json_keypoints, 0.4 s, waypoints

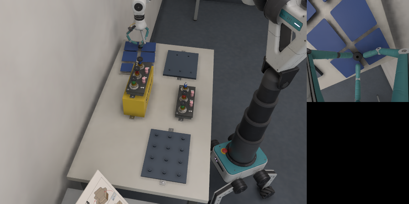R 446 -671 18, 0 0 -100, 2 -100 0, 34, tips 0 -23 167, 20 12 167, -20 12 168. Base. Camera 886 683 1063, -25 -63 -74, -94 35 2
{"arm": {"points": [446.1, -671.1, 137.7, 445.5, -644.1, 17.7, 446.3, -697.8, 17.7], "thumb": [0.0, -23.2, 167.4], "index": [20.2, 11.6, 167.4], "middle": [-20.1, 11.8, 167.6]}, "base": [0.0, 0.0, 0.000]}

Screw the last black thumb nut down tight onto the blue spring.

{"arm": {"points": [446.0, -671.0, 118.0, 445.6, -643.9, -1.9, 446.3, -698.0, -2.0], "thumb": [0.0, -23.9, 167.1], "index": [20.1, 11.6, 167.4], "middle": [-20.8, 11.5, 167.6]}, "base": [0.0, -0.1, 0.000]}
